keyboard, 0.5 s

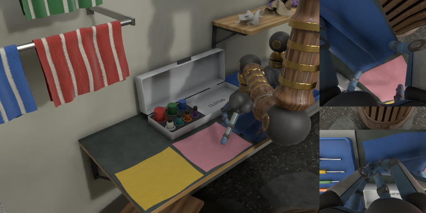R 454 707 1160, -1 100 0, -99 -1 14, 0, tips 0 -6 182, 13 0 171, 1 7 182, -11 2 173. L 308 744 1034, 0 100 0, 74 0 -67, 121, tips 0 73 177, 146 0 157, 0 -67 177, -145 0 159. Base. Camera 1541, -2 52 86, 100 5 0

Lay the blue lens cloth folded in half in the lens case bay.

L> a3 f2 w4 x21 thumb 0 -21 1 index -7 0 6 middle 0 29 0 ring 4 0 4
